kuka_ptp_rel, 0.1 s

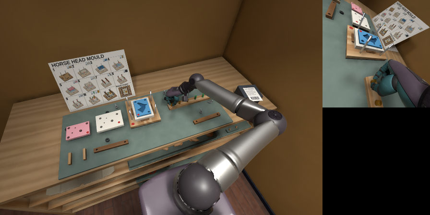R joints 74 89 84 93 -66 53 -40, 548 -123 48, 0 0 -100, 63 77 0, 1, tips 15 35 124, 16 57 125, 6 43 72, -10 40 64, -21 39 58. Torso joints 712. Base. Camera 14 127 751, 59 -20 -78, -32 -95 0

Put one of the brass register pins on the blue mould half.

PTP_REL {A1 0.06, A2 -0.64, A3 0.52, A4 0.09, A5 0.54, A6 0.45, A7 0.20}
GRIP(0.0)
SET_index({index_x 0.1, index_y -1.4, index_z 0.2})
SET_middle({middle_x 0.0, middle_y 0.0, middle_z -1.3})
SET_ring({ring_x 0.0, ring_y 0.0, ring_z -1.3})
